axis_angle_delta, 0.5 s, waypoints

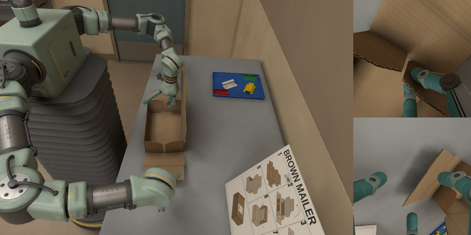R 498 -340 103, -6 47 -88, -12 87 47, 79, tips 0 -48 146, 42 24 146, -41 24 146. L 458 117 53, -9 -2 -100, 29 95 -4, 69, tips 0 7 146, 98 -56 126, -4 -6 146. Base. Camera 582 -693 802, -7 70 -72, 99 10 0

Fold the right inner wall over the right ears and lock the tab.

right position: -0.1 -1.0 -4.3; rotation: 0.85 0.00 -0.53 0.9; gripper: 8.0; index: 0.0 0.0 0.0; middle: 0.0 0.0 0.0
left position: 0.1 0.0 -0.4; rotation: 0.22 -0.97 0.10 1.2; gripper: 5.4; thumb: 0.0 -1.3 -0.7; index: -0.6 0.2 0.5; middle: 0.8 0.9 -0.6
base: 0.0 0.0 0.0
